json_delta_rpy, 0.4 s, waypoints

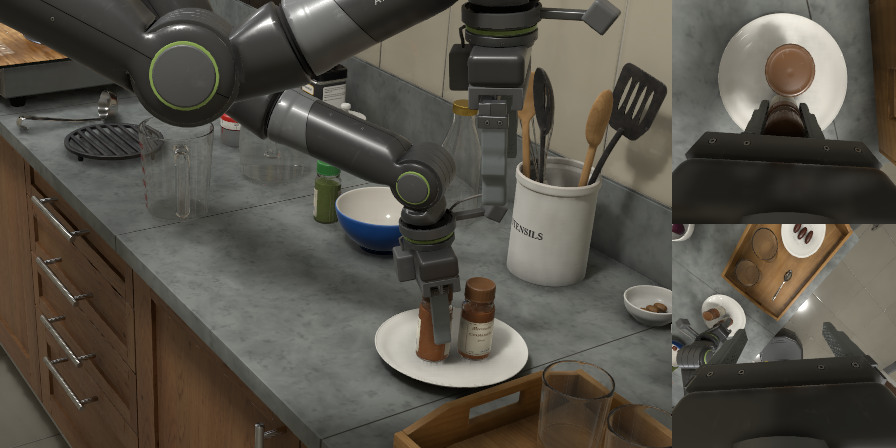R 685 -102 384, 10 0 -99, 0 -100 0, 110. L 616 175 53, 16 6 -98, 35 -94 0, 42. Camera 728 -1079 764, -18 89 -42, 98 22 5

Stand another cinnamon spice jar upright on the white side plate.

{"right": {"position": {"x": -0.6, "y": 0.1, "z": 0.1}}, "left": {"position": {"x": -0.2, "y": 0.2, "z": -0.6}, "rotation": {"roll": 0.0, "pitch": 0.1, "yaw": 0.0}, "grip": 0.75}}
